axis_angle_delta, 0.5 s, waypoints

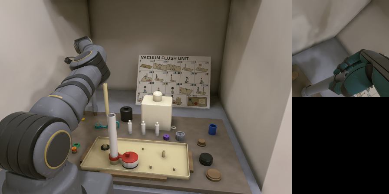R 699 152 203, 0 0 -100, 99 15 0, 15, tips 12 24 104, 18 51 105, 3 53 105. Base. Camera -222 -237 541, 91 12 -40, 13 -99 0

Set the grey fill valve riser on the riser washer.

position: -4.7 -4.8 4.6; rotation: 0.00 0.01 1.00 19.1; gripper: 0.0; thumb: 0.1 1.3 -0.4; index: -0.1 -0.7 -0.2; middle: 0.0 -0.5 -0.2
base: 0.0 0.0 0.0
